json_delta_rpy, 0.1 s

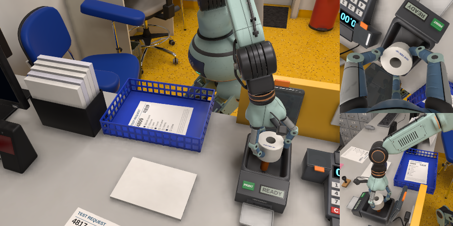R 165 634 126, -19 22 -96, 67 -68 -29, 60, tips 0 -37 146, 33 19 146, -33 19 146. Camera 600 990 707, -29 -68 -67, -90 43 -5

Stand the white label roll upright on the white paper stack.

{"arm": {"position": {"x": 0.0, "y": -0.3, "z": 2.2}, "grip": 0.32}}
